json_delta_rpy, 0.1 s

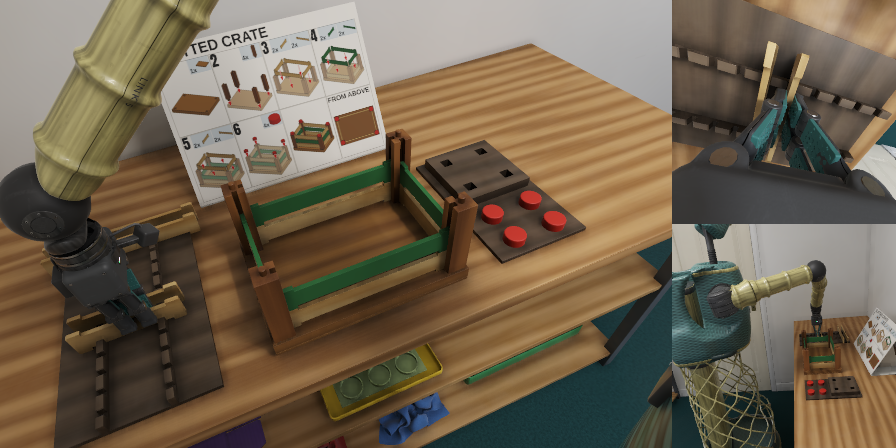R 697 228 845, 0 0 -100, -97 26 0, 6. Base. Camera 213 162 1361, 60 -37 -71, -60 -79 -9

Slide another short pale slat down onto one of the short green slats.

{"arm": {"position": {"x": 0.1, "y": -0.1, "z": 6.8}, "grip": 0.00}}
